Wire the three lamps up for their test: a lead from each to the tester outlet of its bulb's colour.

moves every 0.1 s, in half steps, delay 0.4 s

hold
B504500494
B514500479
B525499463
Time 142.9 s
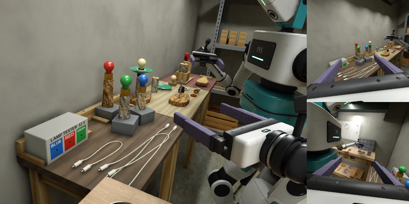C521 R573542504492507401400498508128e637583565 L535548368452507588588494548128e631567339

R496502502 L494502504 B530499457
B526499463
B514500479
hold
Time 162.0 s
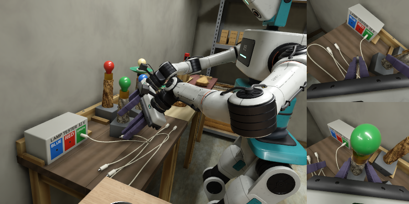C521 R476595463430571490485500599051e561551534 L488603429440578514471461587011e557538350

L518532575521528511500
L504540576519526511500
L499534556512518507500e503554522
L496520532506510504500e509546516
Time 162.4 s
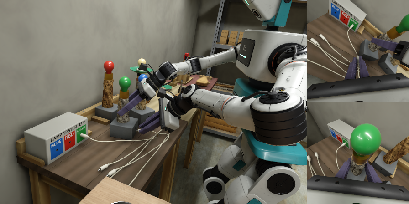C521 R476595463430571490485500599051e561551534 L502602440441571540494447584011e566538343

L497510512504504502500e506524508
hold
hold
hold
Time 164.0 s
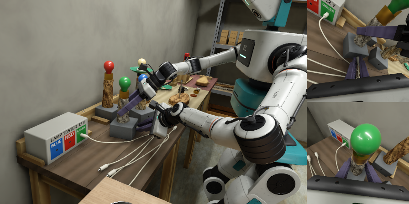C521 R475595463430571489484499599051e561551534 L498611459446559561514436575011e564553351

hold
hold
L474492499
L472494499500498506500
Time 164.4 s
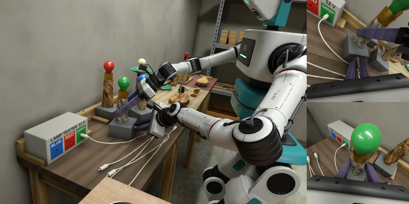C521 R474595463429570490485499599051e561551534 L496611460445558560514436575011e564555353

hold
hold
hold
L484494499500496504500
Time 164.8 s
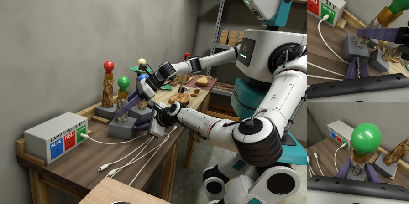C521 R474595463429570490485499599051e561551534 L495611460445558560514436575011e564556353

L492496498500498502500
L500498500500500500500
L504498500
L504498500500500500500
hold
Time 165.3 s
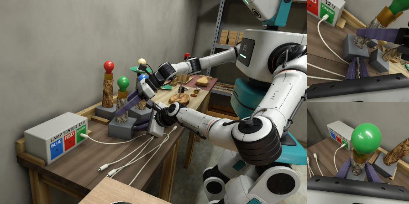C521 R474595463429570490485499599051e561551534 L495611460446558560514436575011e564555353

hold
R510500491498498498531 L500498500500500500513
hold
hold
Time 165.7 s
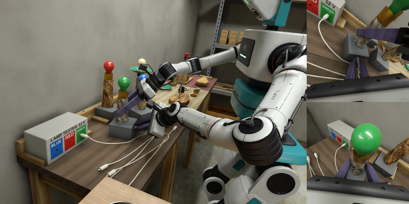C521 R475595462429570490485499599051e561551534 L496611459446559560514436575011e564555352

R510500491
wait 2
R502498502 L504498498
R518482503 L517484483
R536462506 L531468472500504502500
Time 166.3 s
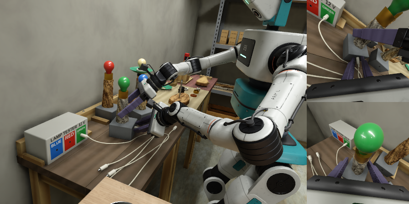C521 R476595461430570489484500599082e561551534 L496610459446559560514436576024e564555352

R551440513 L533460480498516506500
R555426519 L530460498495526510500
R542418530500500498500 L523470513493532512500
R528412541498500496500 L519478521493536514503e478456497
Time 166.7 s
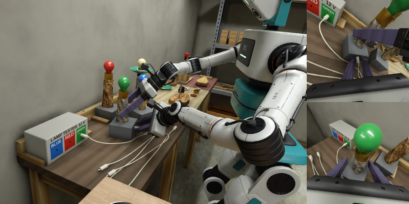C521 R478593461430571488484500599082e561551535 L497609458446559560514436575024e565554351

R522410545 L519488523493536514500e474456501
R524412547498498496500 L519494521493534512504
R533416550 L519500521493534512500
R543430554500498496500 L519506521493536514500
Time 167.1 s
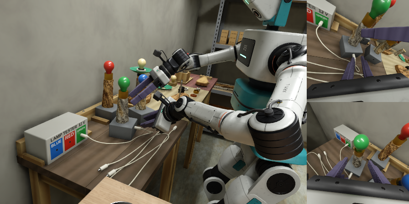C521 R488578466430571488484500599082e561547542 L504601456453557567531440574024e567545345

R553468547500498494500 L519508521493534514500
R562506541498496494500 L517510517493530512503
R564540533500496496500 L517512515493530512500
R559568525502496496500 L517510517493532512500
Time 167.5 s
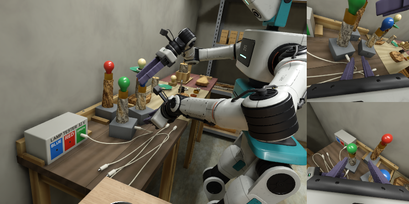C521 R496557477432572486482503598082e562537554 L509600462467557576559449563028e559534347

R553586519502496494500 L521506519493534512500
R547592520502496496500 L521502519493536514500
R532584534502494498500 L521498519493536514500
R513570553504492498500 L521494519493536514500
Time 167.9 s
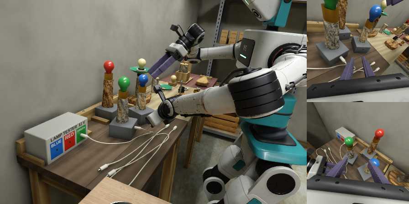C521 R507558485434573483480504598082e567540562 L512601465478558579575458552031e554529351

R487536567504494502500 L519492517493534514500
R460494568502494506500e545474552 L519490517493534514500
R451482555500496508500e530472538 L519492515493534514500
R458494534499498510500 L519494517493534514500
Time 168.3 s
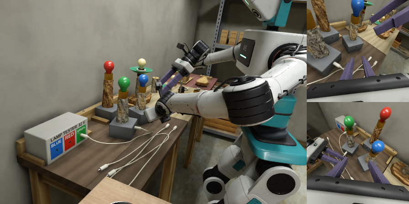C521 R518579492437575482476503597082e582551575 L517602469495561579591470529031e552535354

R475504515498498508500 L519500515493534514500
R490502505 L517506515493534514500
L517516515493534514500
L519524515493534514500
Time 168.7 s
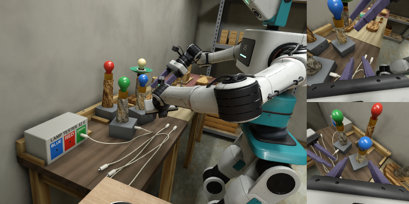C521 R510580505434573480472500596082e590547583 L521600473508565575598482505031e548535359

R500500500 L519530513491534513500
L517536511491532513500
L511532509495526510500
L508522508496516506500
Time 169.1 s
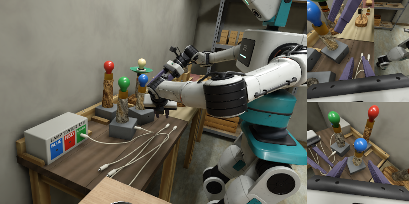C521 R508580506432571480471500596082e591547583 L524601476518570569598491483031e545535364

L504510504498508504500
hold
hold
R496502500
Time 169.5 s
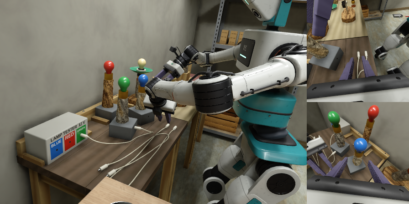C521 R508580506432571480471500596082e591547583 L528608479527576560592499461031e541538373

R484518495 L500500500
R469534490 L502502504
R461540486 L509514518
R461540488 L516528535500502500500e490508531
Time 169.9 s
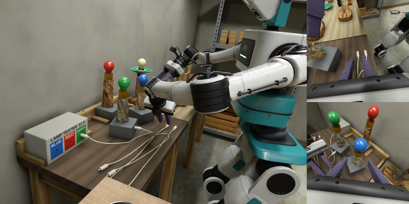C521 R508580506432571480471500596082e591547583 L528610479527577558590500457031e541538374

R463540488 L518534541
R465538490 L516532537
R474530491 L511526523
R482518495 L505518512
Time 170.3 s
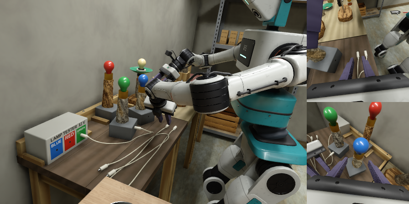C521 R502586504433571480471500596082e588550580 L529611481527577558591500458031e540539375

R490508497 L502510502500500500500
hold
L500500500
R502500502500502500460 L500500500500500500469
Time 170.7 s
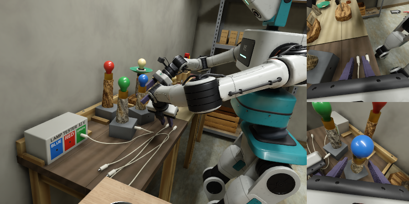C521 R495594502433571480471500596082e585554575 L533618488528577558590500457031e539542382

R500500502500502500460
R500500500500500500460 L500500500
R500500498500500500460
R500500500500500500460
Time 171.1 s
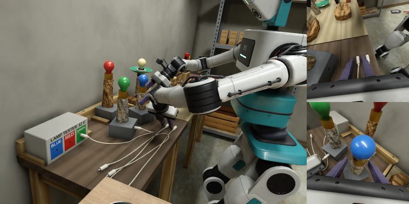C521 R493595502432571480471500596082e585554575 L533619489528577558590500457031e539543383

R500500498500498500490
R500500498500498500490
R500500498500500500490
hold
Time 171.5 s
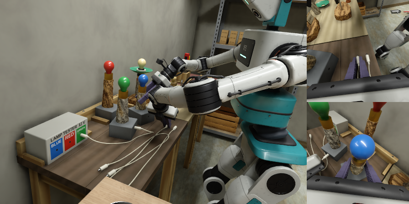C521 R493595502432571480472500596050e585555575 L533619489528577558590500457012e539543383

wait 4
R499496512 L498474502500496500500
R495494524 L496448502500490498500
R490494541500502500500 L490436505500480498500
R488494547 L486438507502472496500
R490498541500504500500 L482450507502466494500
R494500530 L480466507502464494500
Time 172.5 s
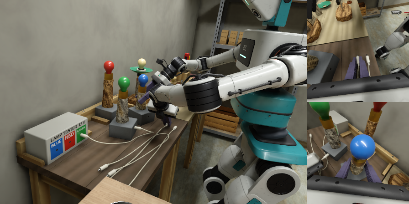C521 R493595502433571480471500596050e585554575 L533615489527576559591500459012e539542382

R495500520 L480486507502466496500
R497500516 L482502507502466496500
L480510507502464494500e496480502
L482512505502464494500e496484504
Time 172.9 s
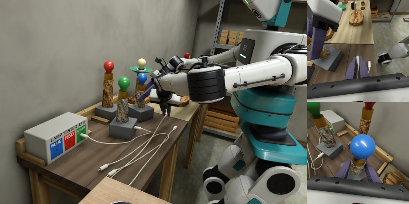C521 R492595509432571480472500596050e588553578 L530603490516575564598497480012e538533378

L484508505500466494500
L486504503500466494500
L486496501500464494500
L484490501502464496500
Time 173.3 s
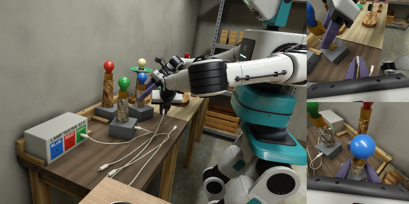C521 R492595510432571480472500596050e588553579 L525604491501574567600493506012e538529376

L484488503502464496500
L482492503502464494500
L478504505500464494500e499526516
L478516509500466496500e497530524
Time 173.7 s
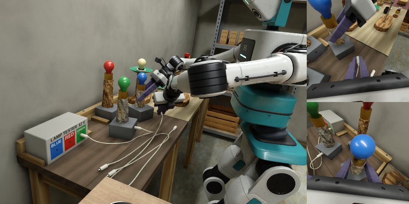C521 R492595510432571480472500596050e588553579 L522604492487574565594489531012e538530377

L476528509502466496500e501540526
L476534509502468496500
L482530507502478498500
L490520507500488498500
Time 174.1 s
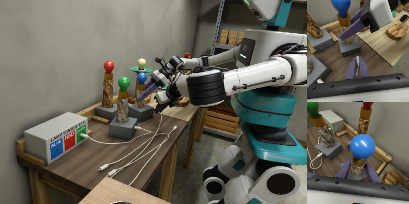C521 R492595510432571480472500596050e588553579 L518603493473575560582486555012e538536378

L496510502500494498500
hold
L500500500
hold
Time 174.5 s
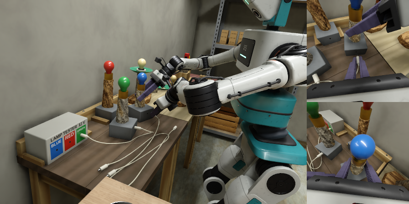C521 R492595510432571480472500596050e588553579 L514610494463575555569483570012e539544383

L498500502
L490500507
L483500513500498500500
L483500515
L485498515
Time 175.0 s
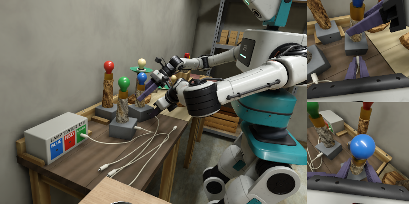C521 R492595510432571480472500596050e588553579 L514610495463575554568482571012e539545384

L483496513502500502500
L479494515502498506500
L475492517504498508500
L473490517506498508500
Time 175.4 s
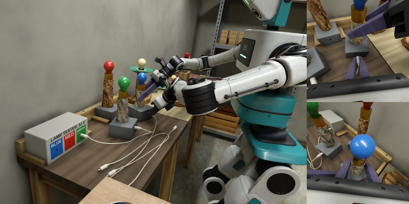C521 R492595510432571480472500596050e588553579 L511611497463576554567482572012e539545387

L475490513
hold
hold
L484490505
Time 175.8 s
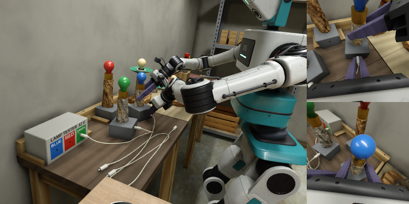C521 R491595512431571483475499597050e588553579 L508611500462575555568482571012e538546389

L486490505
L490492501500498504500
L494494498498498502500e496490502
L498496496498498500500
L502498494
L500498494500500500500
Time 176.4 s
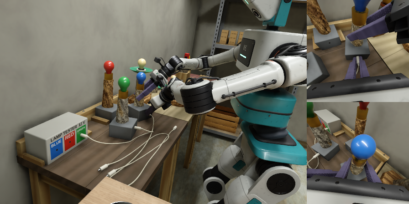C521 R490595513431571483475498597050e588553579 L507611501462574555568482571012e538546390

hold
hold
R506500496498498498532 L498498496500498502513
hold
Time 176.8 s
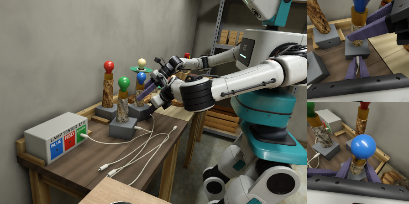C521 R491595512431571483474498596050e588553579 L508611500462575554568482572012e538545390

hold
hold
hold
hold
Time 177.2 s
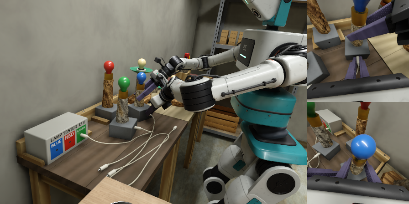C521 R491595512431571482474498596050e588553579 L508611500463575554568482571012e538544390

hold
hold
R500498502 L502498498
R514484505 L511480485
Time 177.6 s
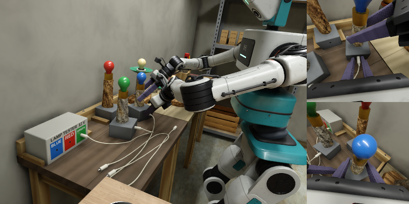C521 R492595511432571482473499596082e588553579 L508610500462575554568482572025e538544390

R530468508 L516462467498496500500
R543456512 L507460448498486502500
R545454514e522472529 L490468432496474502500e506486462
R533466510 L478482429494466502500e507494472
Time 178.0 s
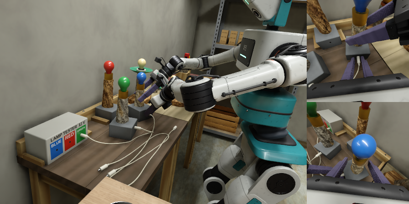C521 R492595512432571481473499596082e589552579 L508610499462575554568482572025e538544390

R518480505 L472490429494464504503e507500480
R508492502 L474498429494464504500e507502482
L476500429496464506504e507504486
R500498500 L478502431496464506500
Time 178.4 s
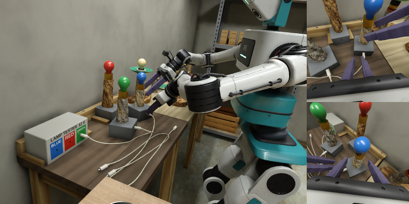C521 R501585514432571481473499596082e593548584 L508602487454576547557485581025e539541382

L480504429494464504500
R500500500 L484504431494464502500
L486504431494464504503
L486500433494464504500
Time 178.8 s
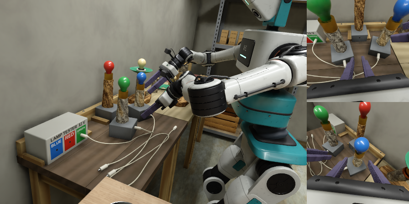C521 R503584515432571481473499596082e594546586 L502601471441575530534489594029e540542377

L489498435496462504500
L489496437496462504500e498500506
L489494439494464502500e492488508
L485492441494464502500e485470513
